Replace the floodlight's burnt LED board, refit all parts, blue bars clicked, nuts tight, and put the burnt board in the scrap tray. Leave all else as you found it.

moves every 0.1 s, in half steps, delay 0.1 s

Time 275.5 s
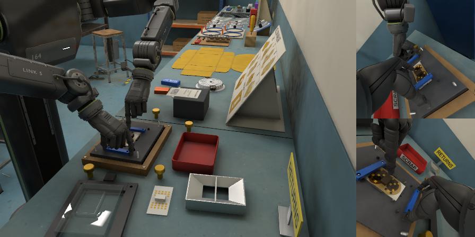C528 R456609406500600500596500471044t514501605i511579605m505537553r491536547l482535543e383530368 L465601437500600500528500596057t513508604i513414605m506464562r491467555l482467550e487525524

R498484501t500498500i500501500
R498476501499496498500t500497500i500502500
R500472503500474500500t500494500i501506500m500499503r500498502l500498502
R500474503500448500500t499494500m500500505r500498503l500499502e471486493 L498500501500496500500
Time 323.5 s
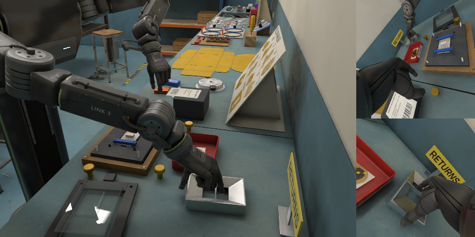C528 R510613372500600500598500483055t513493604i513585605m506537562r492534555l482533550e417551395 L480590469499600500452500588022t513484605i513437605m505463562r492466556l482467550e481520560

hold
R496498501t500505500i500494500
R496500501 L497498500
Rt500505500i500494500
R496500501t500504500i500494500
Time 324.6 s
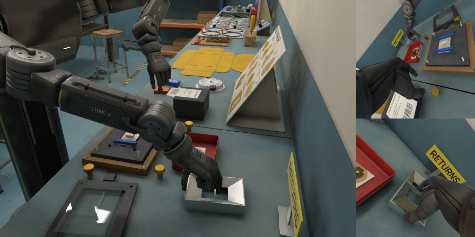C528 R510614372500600500598500483043t513500605i513575605m506537560r492534554l482533549e417551395 L480590469500600500452500588022t513484605i513437605m505463562r492466556l482467550e481520559

Ri501484499m500500497r500500498l500500498
Rr500500498l500500498
Rt500516500m500500497r500500498l500500498
R496496501
R496490501t500517500m500500497r500500498l500501498
R496480501
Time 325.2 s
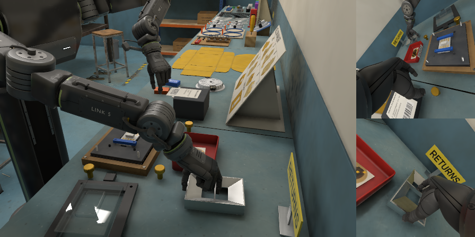C528 R510614372500600500598500483042t513500605i513574605m506537556r492534551l482533546e417551395 L480591469500600500452500588022t513484605i513437605m505463562r492466556l482467550e481520559

R496462501
R496446501500496500500m500501498r499501498l500501498
R494436502500486500500
R492432506500472500500
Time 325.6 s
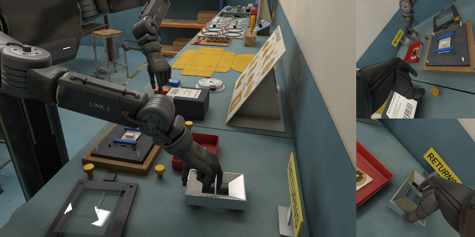C528 R510609372500600500599500483042t513501605i513574605m506537554r492534549l482534544e416548393 L480591469500600500452500588022t513484605i513437605m505463562r492466556l482467550e481520559

R483438514500460500500
R474446522502454499500r500501499
R463462531502452499500
R455478537502452499500
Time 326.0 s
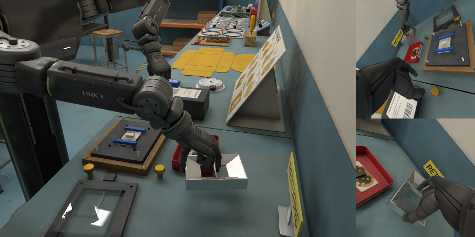C528 R508599374500600500600500502043t513501605i513574605m506538553r491535547l482535543e413544388 L480591469500600500452500588022t513484605i513437605m505463562r492466556l482467550e481520559

R452490543500452500500e465498467
R451496544500452500500
R449498545500452500500
R449500545501452502500
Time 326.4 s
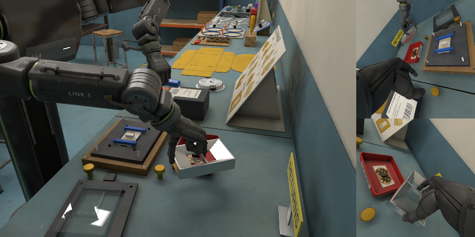C528 R501596380500600499596500529043t513501605i513574605m506538553r492535547l482535543e406543382 L480591469500600500452500588022t513484605i513437605m505463562r492466556l482467550e481520559

R449500545501450502500
R451500544501452502500
R451500544501452502500
R451500544501452502500
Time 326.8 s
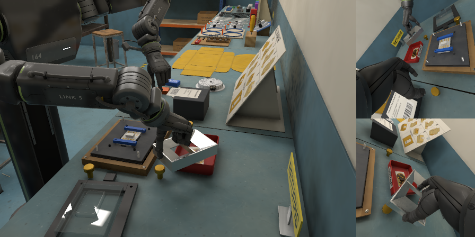C528 R493596387500600499584500555043t513501605i513574605m506538553r492535547l482535543e401545378 L480590469500600500452500588022t513484605i513437605m505463562r492466556l482467550e481520559

R449500545501450502500
R451500544500450500500
R451500544500452500500e491504495
R452500545501452502500e493502498
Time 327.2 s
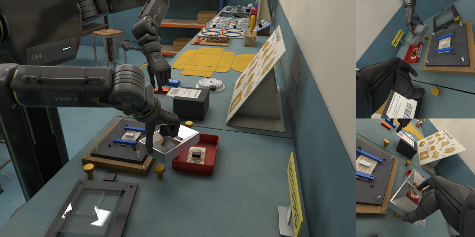C528 R485596394500600499565500576043t513501605i513574605m506538553r492535547l482535543e398546377 L480591469500600500452500588022t513484605i513437605m505463562r492466556l482467550e481520559

R451500544501452502500e496502498
R448500546501452502500e496504498
R440500553501460502500
R432500562501468502500
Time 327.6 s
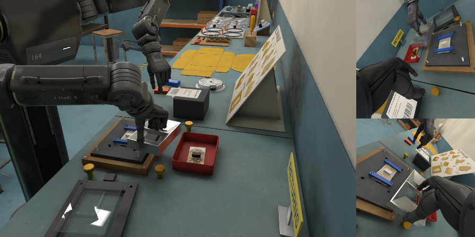C528 R476596403500600500539500592043t513501605i513574605m506538553r492535547l482535543e396547375 L480591469500600500452500588022t513484605i513437605m505463562r492466556l482467550e481520559

R423500570
R420502572501490502500
R432510562e462502482
R449518545
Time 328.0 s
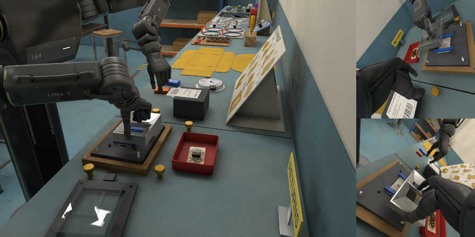C528 R466596412500600500528500596043t513501605i513574605m506538553r492535547l482535543e390547372 L480591469500600500452500588022t513484605i513437605m505463562r492466556l482467550e481520559

R472520526
R487516513
hold
hold
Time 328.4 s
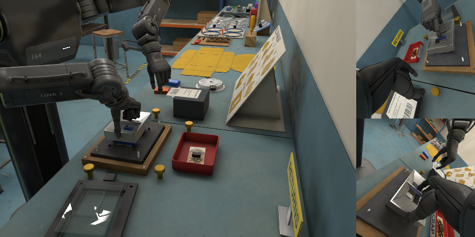C528 R460599418500600500528500596043t513501605i513574605m506538553r492535547l482535543e386548371 L480591469500600500452500588022t513484605i513437605m505463562r492466556l482467550e481520559

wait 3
R497500500
R499500498
hold
hold
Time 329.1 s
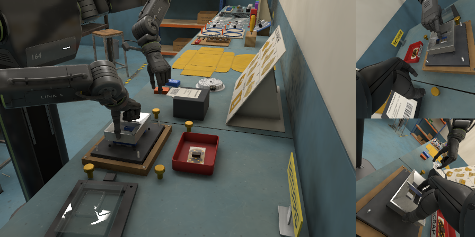C528 R460600418500600500528500596043t513501605i513574605m506538553r492535547l482535543e386548371 L480591469500600500452500588022t513484605i513437605m505463562r492466556l482467550e481520559

hold
R499504498
R499512498499502498500
R498518501
R498518501
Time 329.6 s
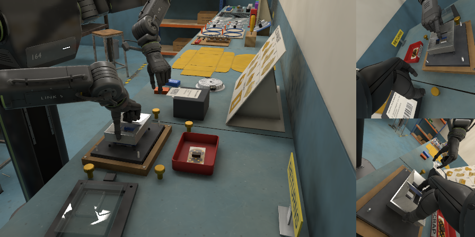C528 R460601418500600500528500596043t513501605i513574605m506538553r492535547l482535543e386549371 L480591469500600500452500588022t513484605i513437605m505463562r492466556l482467550e481520559

R497518503
R497516500
R498514501
R498510501
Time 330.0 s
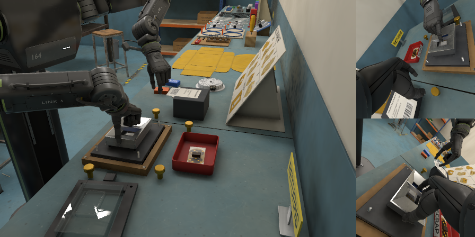C528 R460604418500600500529500596043t513501605i513574605m506538553r492535547l482535543e386550371 L480591469500600500452500588022t513484605i513437605m505463562r492466556l482467550e481520559

R498508501
R497506500
R497504500
hold
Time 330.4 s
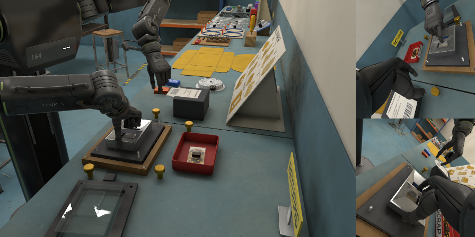C528 R460605418500600500529500596043t512501605i513574605m506538553r492535547l482535543e386551372 L480591469500600500452500588022t513484605i513437605m505463562r492466556l482467550e481520559

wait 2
Rt500508500i501492500
R498496501t501500500i500499500
R498494501t500499500i500501500
R498490501t500498500i500501500
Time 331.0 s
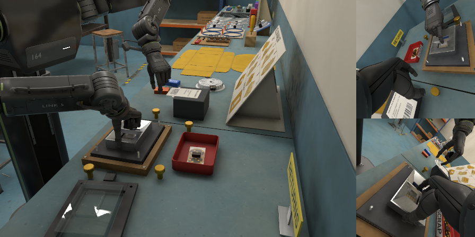C528 R460606418500600500529500596044t513500604i513576605m506538553r492535547l482535543e386551372 L480591469500600500452500588022t513484605i513437605m505463562r492466556l482467550e481520559

R498484501t500498500i500502500
R498478501500504500500t500498500i500502500
R501474507500524500500t500493499i500510499m500499504r500500502l500500502
R502474512500550500500i500509500m500500505r500499503l500499503
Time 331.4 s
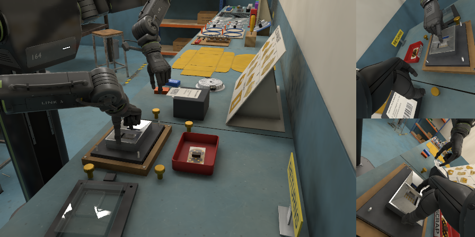C528 R460603418500600500530500595049t512497604i513579605m506538553r492535547l482535543e386551371 L480591469500600500452500588022t513484605i513437605m505463562r492466556l482467550e481520559

R503478516502572499500t500497500m500500505r500499506l500499505e470472483
R501480517502584499500t500499500m500500505e472470485
R500482516502590499500m500499504
R500484516503592500500m500499504r500500502l500500501
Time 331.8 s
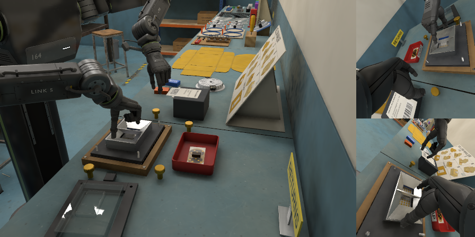C528 R461600420500600499565501576057t512492604i513587604m506537559r492534553l482534548e382547369 L480590469500600500452500588022t513484605i513437605m505463562r492466556l482467550e481520559

R501484517503592500500r500500502l500500501
R503484516502592499500
R504482515500592497500
R504482515500594497500l501500501
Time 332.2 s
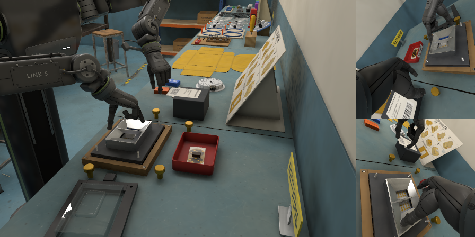C528 R461597423499600500594501533057t512492604i513587605m506536562r492534555l481534549e380545368 L480591469500600500452500588022t513484605i513437605m505463562r492466556l482467550e481520559

R504484515502594499500e553512523
R503484513502590499500e563494526
R502488509500564500500l500499501e554482520
R499492506e531488513
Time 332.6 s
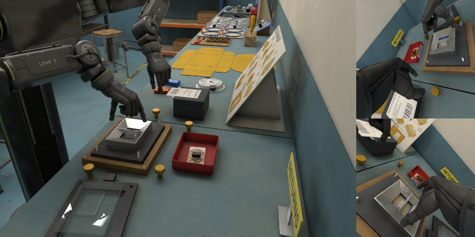C528 R462595425500600501598500481057t512492604i513587605m506536562r492534555l482534550e387547371 L480591469500600500452500588022t513484605i513437605m505463562r492466556l482467550e481520559

Re512496505
hold
hold
hold
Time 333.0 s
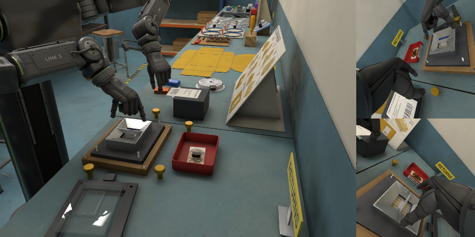C528 R462594425500600500596500472057t512492604i513587605m506536562r492534555l482533550e391545373 L480591469500600500452500588022t513484605i513437605m505463562r492466556l482467550e481520559

Rt500499500i500501500
Rt500494498i501508497m499503510r500499505l500500501
Rt500486493i503516492m498523530r499507525l500500513
Rt499481488i504520487m498556532r497537541l497518534
Rt500483488i504516488m499567517r498569529l492553532
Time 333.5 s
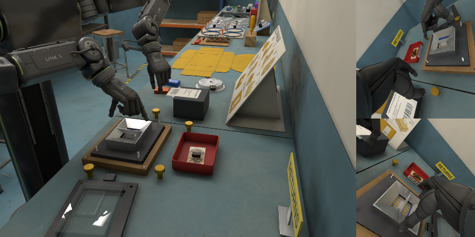C528 R462594425500600500596500472077t512483600i514597600m504547585r490535572l482531559e391545373 L480591469500600500452500588022t513484605i513437605m505463562r492466556l482467550e481520559

Rm500549500r499568507l489570506
Rt501496495m500524494l495552488
Rm500510496r500517491l499524483
Rm500505497l502507492
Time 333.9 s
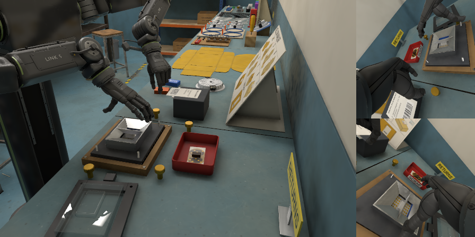C528 R462594425500600500596500472081t513469590i518610590m503607593r489607590l473600576e391545373 L480591469500600500452500588022t513484605i513437605m505463562r492466556l482467550e481520559

R496500485t500505505i500494505m500494505r500494505l503492508e488488492
R490500456t500510508i500488509m500487509r500489509l503492508e470470483
R484500422t500511509i500487509m500487509r500489509l502491508e439470470
R479500397500498500500t500509506i500487509m500487508r500488508l501491507e417474465
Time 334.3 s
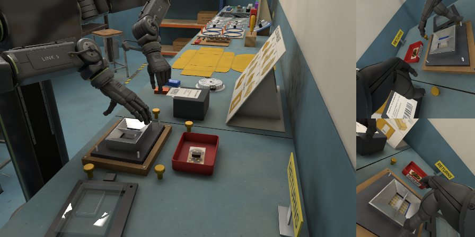C528 R461595422500600500596500473081t513475595i518602596m503601598r489602595l476596580e389543372 L480591469500600500452500588022t513484605i513437605m505463562r492466556l482467550e481520559

R477500381500496500500i500488507m500488506r500487506l500490507e403490469
R476502374499494498500t500504502i500487505m500488503r500487504l500490506
R476502371499492498500t500505503i500486503m500488501r500488502l500491505
R476500371499492498500t500507504i500490501m500488500r500490501
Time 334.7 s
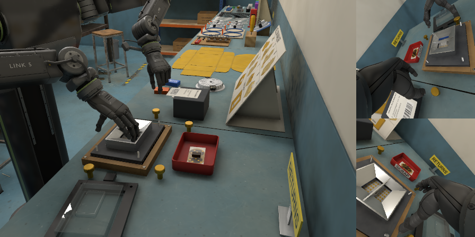C528 R457595399500600500597500476081t513484601i518583605m503584605r489585602l476583588e370540365 L480590469500600500452500588022t513484605i513437605m505463562r492466556l482467550e481520559

R476500371500492500500t500507503m500494500r500495500
R476500371500492500500t500510503i500496500m500495501r500495500l500497501
R476502371500492500500t500512502i500496500m500497500r500496500l500496502
R477500373499492498500t500512501r500496500
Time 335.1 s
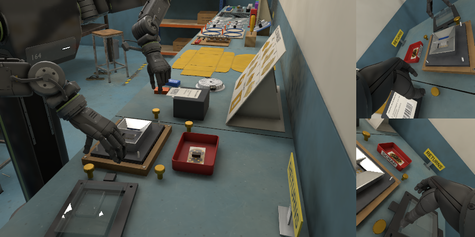C528 R454595380500600501598500480071t513493604i518577605m503577605r489578602l477579590e360539364 L480590469500600500452500588022t513484605i513437605m505463562r492466556l482467550e481520559

R479508385499492498500t500505501i501500500m500500499
R482518403497494500500t500501500i500497500m500498500
R486524433497494500500t500498499i500499500m500499500e497498500
R491522464t500500499e500500500
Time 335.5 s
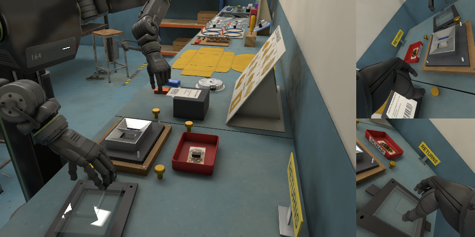C528 R451597362500600500599500484061t513501606i518574605m504575605r490575602l476577591e354539364 L480590469500600500452500588022t513484605i513437605m505463562r492466556l482467550e481520559

R497516487t500501499i500501500
R499508498t500503500
Rt500503500i500498500m500499500
Rt500509500i500495500m500498500
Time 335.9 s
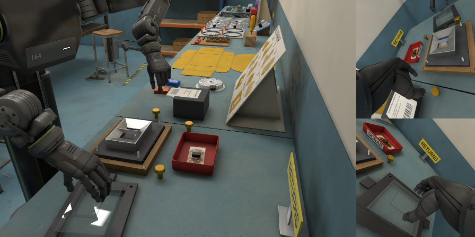C528 R450600358500600500599500485059t513503605i518574605m504574605r490575602l476577591e354539364 L480590469500600500452500588022t513484605i513437605m505463562r492466556l482467550e481520559

Rt500502500i500499500m500500501
Rt500499500i500502500m500501500
hold
Ri500502500
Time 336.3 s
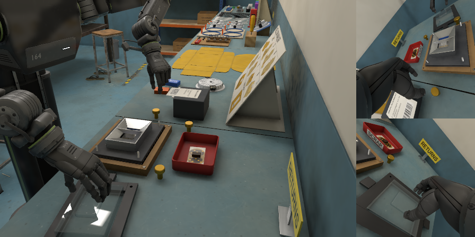C528 R450600358500600500599500485057t513505605i518574605m504574605r490575602l476577591e354539364 L480590469500600500452500588022t513484605i513437605m505463562r492466556l482467550e481520559

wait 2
R498518501500498500500
R498538501500494500500
R497546503
R498540501
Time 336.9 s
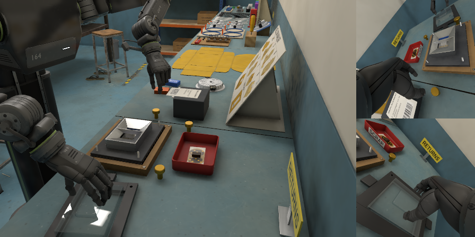C528 R450604358500600500599500487058t513504605i518574606m504574605r490575602l476577591e354540364 L480590469500600500452500588022t513484605i513437605m505463562r492466556l482467550e481520559

R498526501
R498516501
hold
hold
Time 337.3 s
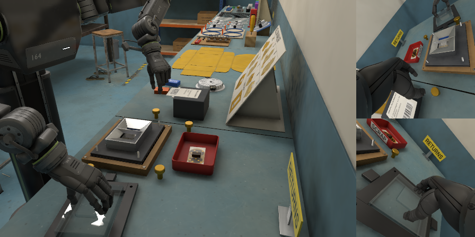C528 R450609358500600500599500488058t513504605i518574606m504574605r490575602l476577591e355542364 L480590469500600500452500588022t513484605i513437605m505463562r492466556l482467550e481520559

hold
R500498503
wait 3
R500500503t500502500i500498500m500497500r500497500l500496501
Rt500504500i500496500m500495500r500495500l500494501
Ri500496500m500495500r500495500l500494500
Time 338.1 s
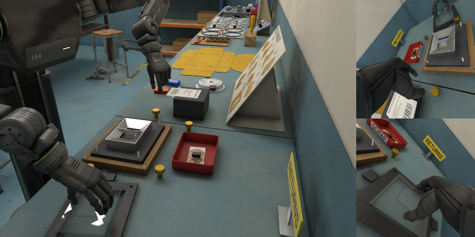C528 R450609358500600500599500488056t513505605i518573606m504573605r490574602l476574592e356542365 L480590469500600500452500588022t513484605i513437605m505463562r492466556l482467550e481520559

Rt500504500i500496500m500495500r500495500l500496500
Rt500504500i500495500m500495500r500495500l500497500
Ri500495500m500495500r500495500l500496500
Rt500504500i500495500m500495500r500495500
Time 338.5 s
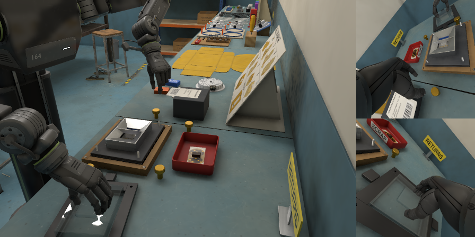C528 R450609359500600500599500488045t513510605i518568606m504567605r490567602l476568592e356542364 L480590469500600500452500588022t513484605i513437605m505463562r492466556l482467550e481520559

Rt500504500i500495500m499500500r500495500l500496500
Rt500499500i500494500m500501500r500495500l500496500
Rt500505500i500497500m500498500r500499500l500496500
Rt501517497i500493498m500495499r500498499
Rt502528494i500489497m500493498r500497499
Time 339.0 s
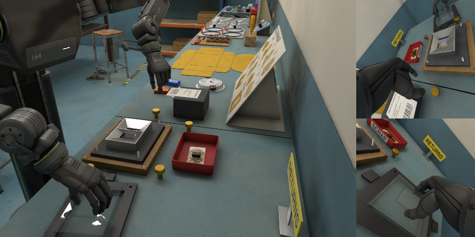C528 R450609359500600500599500488041t513510605i518563606m503564605r489563602l476562592e356542365 L480590469500600500452500588022t513484605i513437605m505463562r492466556l482467550e481520559

R498492501t502529493i499487497m500493498
R500482503t501528493i499484497m500491498l501498500
R500466503
R500450503l500498500
